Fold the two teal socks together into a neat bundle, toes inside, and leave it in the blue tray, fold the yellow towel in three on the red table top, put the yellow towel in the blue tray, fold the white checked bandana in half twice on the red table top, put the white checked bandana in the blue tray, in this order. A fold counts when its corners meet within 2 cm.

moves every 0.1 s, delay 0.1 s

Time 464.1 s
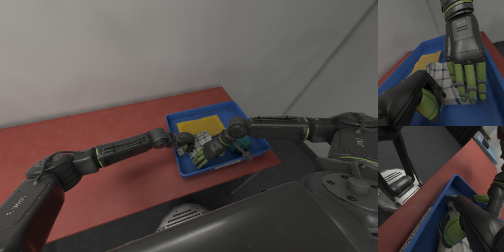C551 R528647317517598510408520465073t521544581i524630611m504636616r485631609l471604602e609571303 L502647332525596488432508427000t521456580i517454624m506456574r490460566l477461560e408589282

Rm503497503 Li499495502
Li498494502
R499498499501499499500m503498502
R499495499501498498500
R497492498m502500500 Li498494502
R495489497m499501499
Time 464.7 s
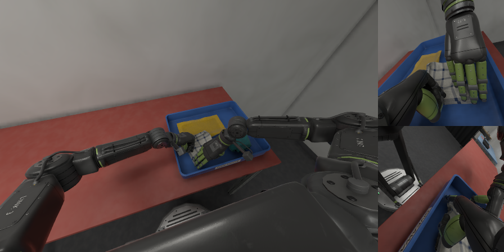C551 R528645317518598511409521464072t521544581i524630611m506634618r485631609l471604602e608571304 L502647332525596488432508427000t521456580i517453624m506456574r490460566l477461560e408589282

R495483497m498502498
R498477497
R507474502500500502500m499501499 L498498499
R519475509500501506500 L497491499
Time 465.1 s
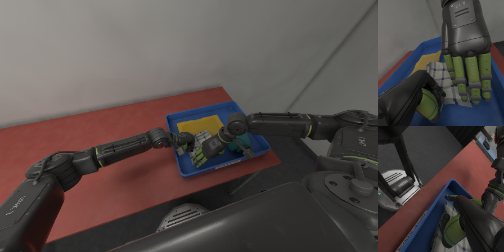C551 R527637317518598511409521464073t521545581i524630611m505636616r485631609l471604602e610568303 L502647332524596488432508427000t521456580i517451625m506456574r490460566l477461560e408589282

R528479516500502508500 L496478499501500502500
R532484520500502507500 L493464498503501505500i500501500
R526489523500502507500 L485456497505503508500i500503499
R515494524501502508500 L476455495505503510500
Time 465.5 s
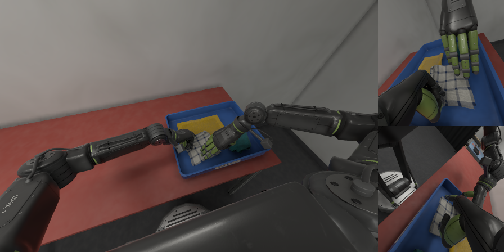C551 R538629324507599511406511466073t521544581i524630611m504637616r485631609l471604602e618560292 L499636331519598491431507428000t521456580i517449625m506456574r490460566l477461560e403582283

R502499522502501507500 L470459492504503510500i500502499e479464500
R491502519503501506500 L466463489504503510500
R485502514503501504500 L470471489503502508500
R484501509503501502500 L480481491503501505500
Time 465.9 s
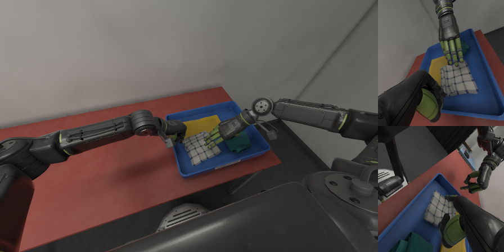C551 R538630334497599513405501468074t521544581i524630611m504637616r485631609l471604602e617561294 L486619328504600498427501431000t521456580i517452624m506456574r490460566l477461560e394568281

R488499504 L489489494502501503500
R495499501 L496494497
L499498499500500501500
hold
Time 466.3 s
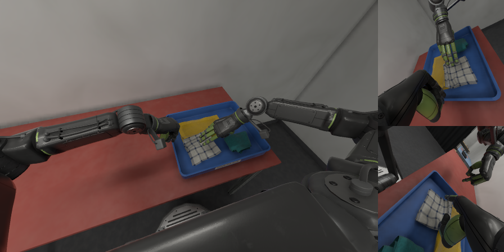C551 R534630336496599515405501469073t521545581i524630611m504637616r485631609l471604602e616563296 L482615327500600500427500432000t521456580i517452624m506456574r490460566l477461560e392566280

hold
R503485498498503500500i494472515m499447508r501449511l502465506 L490490494500498500500
R508470497496506500500i492435518m501411481r504413486l506438489 L481481490500496499500
R513460496495509499500i495424510m502419454r505421452l506441460 L475476488500494499500
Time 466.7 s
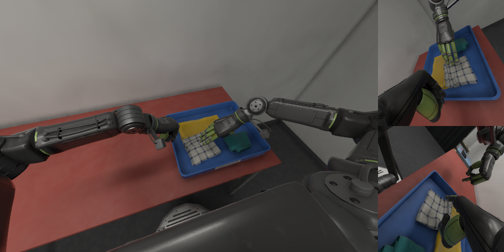C551 R535626336496599513404500472050t521545581i520615620m503605625r485601620l473583609e617560293 L479612325500600500428500430000t521456580i517452624m506456574r490460566l477461560e389564277

R517457496494512499500i499448500r504461448l504470455 L473476488500494500500
R521459496494515500500l505495470 L475479489500494500500
R523463496495516500500i501494498m500499494r500500493l503501491 L478484491500495500500
R522467497496515500500i501497499m500500498r500500498l501501496 L481488492499496500500
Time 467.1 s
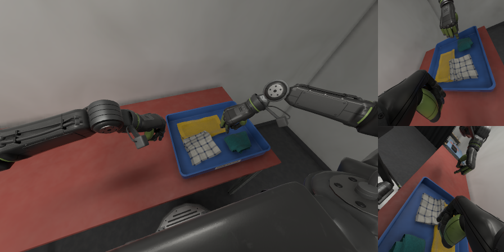C551 R544609335499600506400499491000t521544581i517551625m506543576r490541568l477538562e623553284 L468603321500600500435501424000t521456580i517452624m506456574r490460566l477461560e381559269

R519471497496514500500 L483489493500496500500
R514478497497511500500i500498500 L487491494500496500500e491491489
R511484498498508499500 L490493495
R506490499i500499500
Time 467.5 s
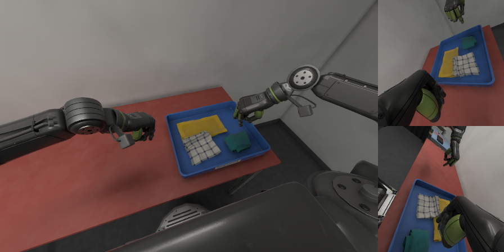C551 R552597334499600501401499510000t521544581i517548625m506544574r490541566l478539560e625549277 L461599319501600500439500421000t521456580i517452624m506456574r490460566l477461560e377556264

hold
R499499499500500500500
hold
L499499498i500502500
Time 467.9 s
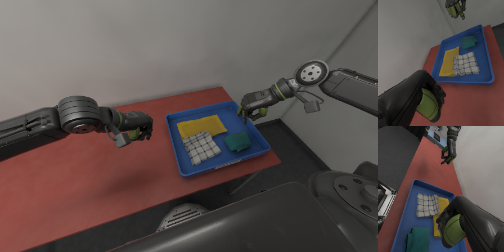C551 R553596334500600500401500513000t521544581i518547624m506544574r490541566l478539560e625548276 L461598319500600500439500421000t521456580i517452624m506456574r490460566l477461560e377556264

Lt499500508i499493502m500500504r500500501
Lt498508529i499474505m499499520r500502513l501502505
Lt495532542i501458503m498478541r498488541l501499526
Lt495551533i501455498m498445544r497456553l497475546
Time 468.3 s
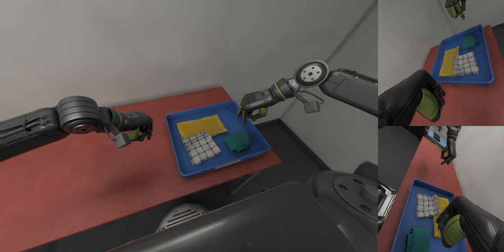C551 R553596334500600500401500512000t521544581i518547624m506544574r490541566l478539560e625548276 L461598318500600500439500421000t520459599i516436628m505457588r490462574l478463563e377556264

Lt497545515i503472497m499447529r497439540l492442538
Lt499528501i502479496m500464509r499451515l493443517
Lt499512498i503488497m500482500r500472500l497462497
Lr500487498l501483494
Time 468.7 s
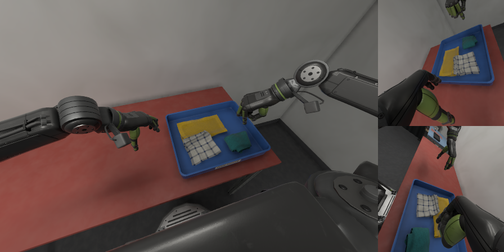C551 R553596334500600500401500512000t521544581i518547624m506544574r490541566l478539560e625548276 L461598319500600500439500421095t516510624i519399626m504401626r487402623l471408607e377556264

hold
Ri500501500 Ll501496498
Rt500500508i499509503m500500504r500499501
Rt498491529i499528505m499501520r500498513l501498505
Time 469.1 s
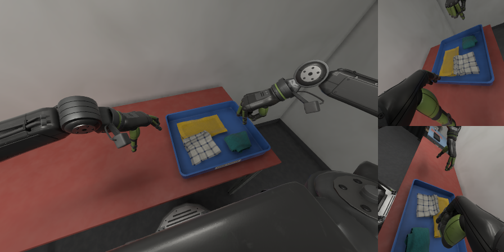C551 R553596334500600500401500512000t521544581i518548624m506544575r490541566l478539560e625548276 L461598319500600500439500421096t515513623i521394624m504394625r487393622l472396603e377556264

Rt496467542i501544503m498522542r498509538l501501526
Rt495449533i503541499m498555544r497546553l497525546
Rt496455514i504531495m499553528r496564539l493560538
Rt498472500m500536508r499555515l493557518
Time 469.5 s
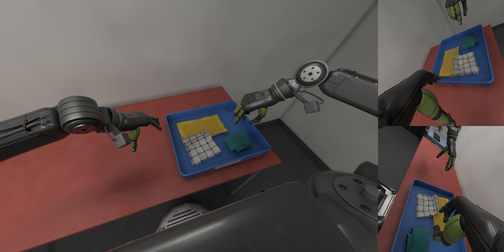C551 R553596334500600500401500512065t516506625i519593628m504578623r487564617l475548600e625548276 L461598319500600500439500421096t515513623i521394624m504394625r487393622l472396602e377556264

Rm500518500r501523500l498537497
Rr501510498l500516493
hold
hold
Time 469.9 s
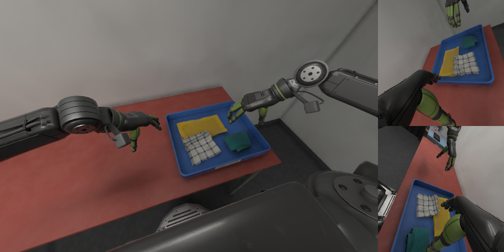C551 R553596334500600500401500512096t515488623i520603625m504606625r487605622l472601604e625548276 L461598319500600500439500421096t515513623i521394624m504394625r487393622l472396602e377556264

Rr500501500
hold
hold
hold
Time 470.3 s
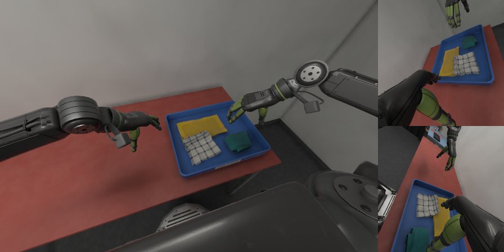C551 R553596334500600500401500512096t515488623i520603625m504606625r487607621l472603603e625548276 L461598319500600500439500421096t515513623i521394624m504394625r487393622l472396602e377556264

hold
hold
hold
hold
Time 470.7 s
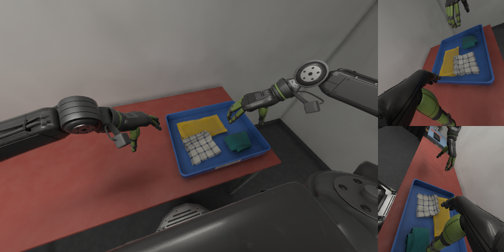C551 R553596334500600500401500512096t515488623i520603625m504606625r487607621l472603603e625548276 L461598319500600500439500421096t515513623i521394624m504394625r487393622l472396602e377556264

done
